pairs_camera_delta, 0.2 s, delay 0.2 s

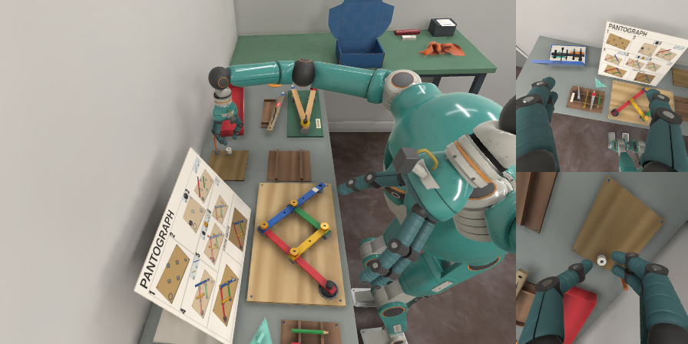R -106 -125 1181, 7 74 67, -87 37 -32, 27, tips 0 -22 145, 12 21 147, -12 22 147. L 144 78 453, -63 56 53, -6 -72 69, 126, tips 0 75 145, 12 -74 147, -12 -74 147. Base. Camera 809, -6 -73 -68

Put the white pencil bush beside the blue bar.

R: position x=-9 y=-8 z=+31 rotation rx=-0.3 ry=-7.9 rz=-6.9 grip=+1 thumb thumb_x=+0 thumb_y=-1 thumb_z=+0 index index_x=+0 index_y=+0 index_z=+0 middle middle_x=+0 middle_y=+0 middle_z=+0 | L: position x=+0 y=+0 z=+0 | base forward=+0 left=+0 turn_left=+0.0
